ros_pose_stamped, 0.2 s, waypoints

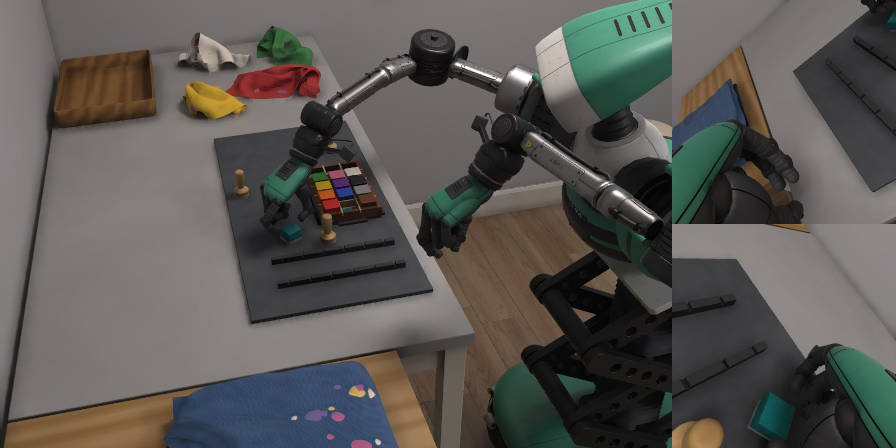R 679 -189 835, 0 0 -100, 90 43 0, 28, tips 16 17 107, 16 76 107, 6 44 74, -10 40 66, -22 39 60. L 463 94 942, -2 0 -100, -100 0 2, 15, tips 15 -32 125, 24 -62 126, 6 -62 125, -10 -40 66, -21 -39 59. Base. Camera 860 1093 1721, -17 -81 -56, -97 24 -4
right_pose: {position: {x: 0.6787, y: -0.1893, z: 0.8347}, orientation: {x: 0.532, y: 0.846, z: 0.002, w: 0.001}}
right_gripper: {position: 0.0283}
right_thumb: {thumb_x: 0.0158, thumb_y: 0.0169, thumb_z: 0.1069}
right_index: {index_x: 0.0161, index_y: 0.0764, index_z: 0.1073}
right_middle: {middle_x: 0.0063, middle_y: 0.0439, middle_z: 0.0743}
right_ring: {ring_x: -0.0098, ring_y: 0.0404, ring_z: 0.0656}
right_little: {little_x: -0.0216, little_y: 0.0388, little_z: 0.0596}
left_pose: {position: {x: 0.4631, y: 0.0940, z: 0.9422}, orientation: {x: 0.705, y: -0.709, z: -0.007, w: 0.006}}
left_gripper: {position: 0.0151}
left_thumb: {thumb_x: 0.0147, thumb_y: -0.0319, thumb_z: 0.1246}
left_index: {index_x: 0.0237, index_y: -0.0616, index_z: 0.1256}
left_middle: {middle_x: 0.0064, middle_y: -0.0623, middle_z: 0.1249}
left_ring: {ring_x: -0.0097, ring_y: -0.0403, ring_z: 0.0657}
left_little: {little_x: -0.0213, little_y: -0.0388, little_z: 0.0594}
base: {forward: 0.0000, left: 0.0000, turn_left: 0.000}

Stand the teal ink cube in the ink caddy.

right_pose: {position: {x: 0.6783, y: -0.1887, z: 0.8255}, orientation: {x: 0.531, y: 0.848, z: 0.005, w: 0.008}}
right_gripper: {position: 0.0285}
right_thumb: {thumb_x: 0.0158, thumb_y: 0.0168, thumb_z: 0.1069}
right_middle: {middle_x: 0.0063, middle_y: 0.0439, middle_z: 0.0735}
right_little: {little_x: -0.0214, little_y: 0.0388, little_z: 0.0597}
left_pose: {position: {x: 0.4634, y: 0.0940, z: 0.9422}, orientation: {x: 0.705, y: -0.709, z: -0.004, w: -0.001}}
left_gripper: {position: 0.0162}
left_thumb: {thumb_x: 0.0147, thumb_y: -0.0322, thumb_z: 0.1243}
left_index: {index_x: 0.0237, index_y: -0.0618, index_z: 0.1255}
left_middle: {middle_x: 0.0063, middle_y: -0.0625, middle_z: 0.1249}
left_ring: {ring_x: -0.0103, ring_y: -0.0401, ring_z: 0.0655}
left_little: {little_x: -0.0211, little_y: -0.0388, little_z: 0.0595}
base: {forward: -0.0005, left: 0.0000, turn_left: 0.000}
